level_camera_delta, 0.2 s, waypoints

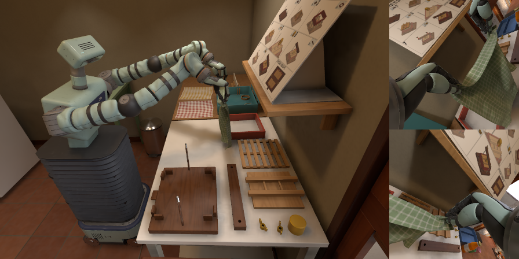R 93 371 770, 23 97 -12, 86 -26 -43, 0, tips 13 32 105, 20 40 105, 3 39 105. L 106 371 978, 22 96 -15, -79 26 55, 0, tips 11 -34 106, 19 -41 105, 3 -39 106. Base. Camera 1455, -4 55 84, 100 8 0

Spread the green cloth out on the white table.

R499501500t501516494i496490495m501496498 L500500500t503479493i498511496m501506497 B500500500
